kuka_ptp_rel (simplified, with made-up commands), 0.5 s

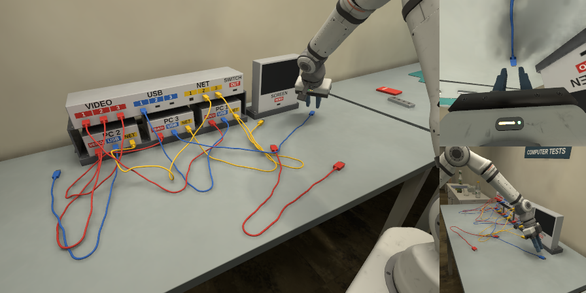R joints 36 36 95 -43 30 73, 554 -446 52, 14 -51 -85, 96 27 -1, 25. Torso joints 404. Camera 141 381 412, 65 -55 -53, -67 -74 -5

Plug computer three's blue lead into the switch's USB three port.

PTP_REL {A1 0.30, A2 3.50, A3 -1.10, A4 -3.02, A5 -1.87, A6 3.20}
